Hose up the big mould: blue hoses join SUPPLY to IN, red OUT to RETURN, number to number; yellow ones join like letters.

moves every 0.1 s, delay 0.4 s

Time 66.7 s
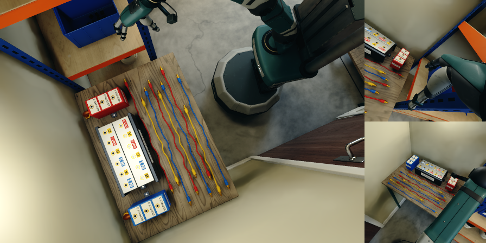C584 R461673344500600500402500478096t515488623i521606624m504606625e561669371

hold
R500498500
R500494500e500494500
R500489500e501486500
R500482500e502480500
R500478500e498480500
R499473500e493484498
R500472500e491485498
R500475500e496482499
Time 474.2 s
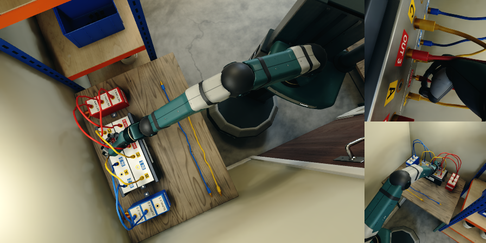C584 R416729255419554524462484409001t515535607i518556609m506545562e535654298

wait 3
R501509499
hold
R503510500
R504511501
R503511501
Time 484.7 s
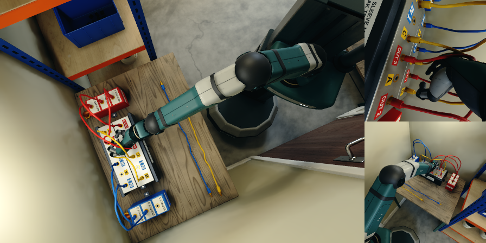C584 R426723257424559527464496407013t517528607i517570607m506544576e543640300

R538496511
R540495509
R544493505
R541493505
R537494506498500499500
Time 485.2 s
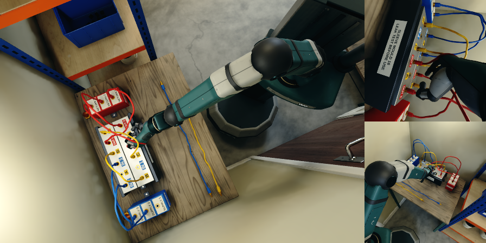C584 R444723266424559527464497407011t517528607i517566608m506544574e552629304

R542491503494501496500
R546490496490502494500
R540494485487503491500
R531498478485504489500
R526500474485504488500
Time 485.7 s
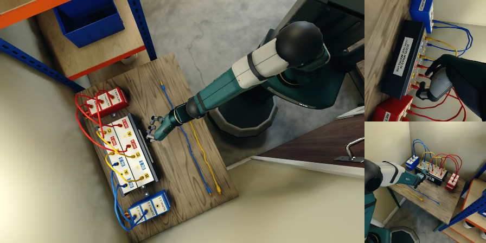C584 R464721271424559526465496406011t517528607i517566608m506544574e563619308

R526500473485504489500
R527500473485504488500
R527499472485504488500
R526499472485504487500
R527499472486505487500
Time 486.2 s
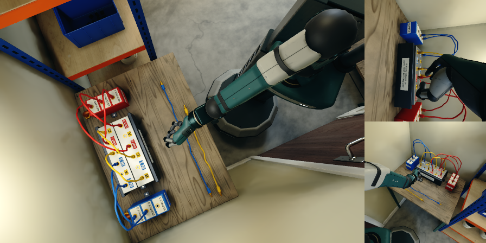C584 R484718263435575514459481411011t517528607i517566608m506544574e575613310

R527500472486505487500
R527500473487505487500
R527500472487505486500
R528500472487505486500
R528503471488505485500
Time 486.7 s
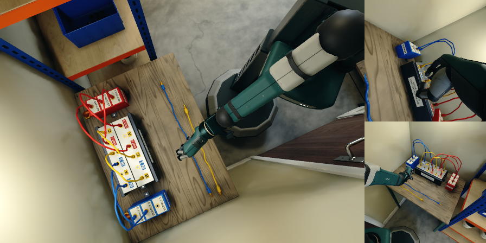C584 R498718249454589497446469422011t517528607i517566608m506544574e580611308

R528506472488505485500
R528512472489505485500
R528517472489506485500
R528522471489506484500
R528525471490506484500
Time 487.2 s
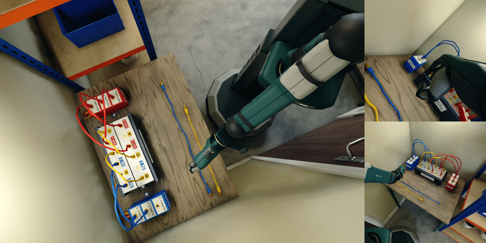C584 R513719235476595479431468435011t517528607i517566608m506544574e584610305

R527531472491506485500
R525537474492505486500
R518539480494504490500
R511537488496503494500
R505530495498502497500
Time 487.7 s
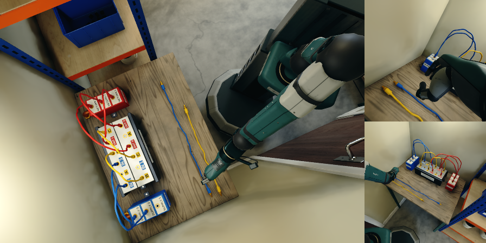C584 R528728220500593462417479448011t517528607i517566608m506544574e582614296

R502523498
R501512499500500500500
R500504500
hold
hold
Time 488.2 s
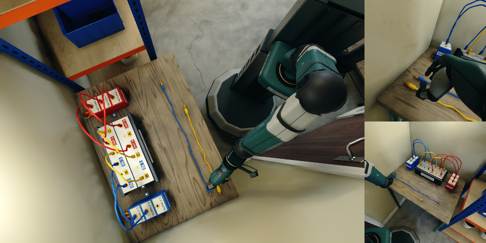C584 R536747211512588453411488456011t517528607i517566608m506544574e575626281

hold
hold
R500499500
hold
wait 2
R502505494500499500500
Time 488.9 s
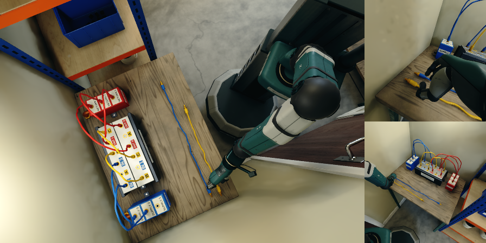C584 R537750211512588453411488456011t517529607i517566608m506544574e574628279

R503512489
R503518486500498500500
R503520486500498500500
R502519491
R500517496
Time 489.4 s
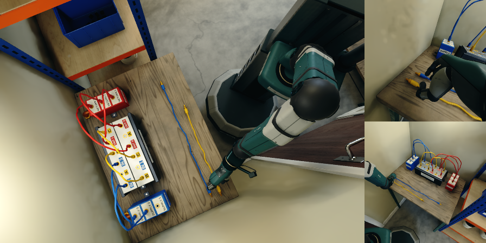C584 R537751209512588453412488455011t517528607i517566608m506544574e574628278

R499513499
R499508499
R499504500
hold
hold
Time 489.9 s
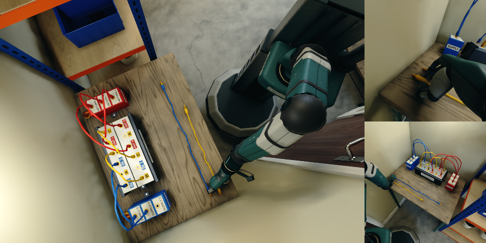C584 R538761204513588454413488453011t517528607i517566608m506544574e571636271

R500502500t499499500i500498500
R499504500t500503500i501495500
R499505500i501495500
Ri501494500
R499504500t499503501i501494500
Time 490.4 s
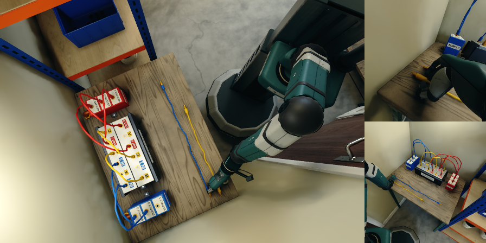C584 R538762204513588454412488453011t518529606i517566608m506544574e571638270

Ri500495500
Rt498498501i500494500
Rt499507497i502491494m500500499
Rt500517491i504483487m500500497
Rt502526485i506479481
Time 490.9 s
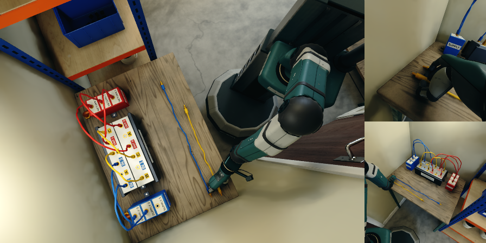C584 R538762204513588454412489453004t519532605i519558608m506544574e570639270

Ri505478482m500500497
Rt502525484i506476481m500500497
Rt501525485m500500497
Rm500500497
hold
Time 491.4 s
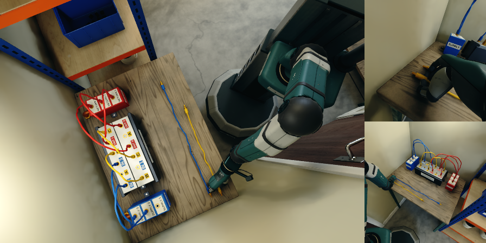C584 R538763204513588454412488453001t520534605i519556607m507544571e570639270

Rt501524484m500500497
hold
R500498500
R500491500m500500497
R498477501500500501500
R495463503501499502500t501520487i505478484
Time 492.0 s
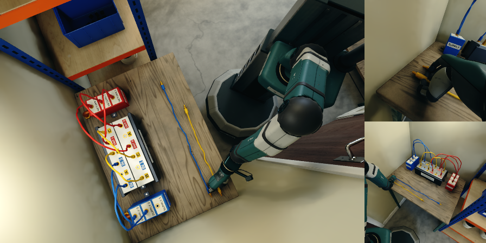C584 R537763204513588454412488453000t520535605i518556608m507544566e570639270

R488456508504497506500t500517490i504481487m500501497
R479456514507494511500t500513492i503484490m500501498
R473459517509493514500t501515491i504483489m500501499
R470462518509493515500t501518489i504480486
R469467519510493515500t501516490i504482487
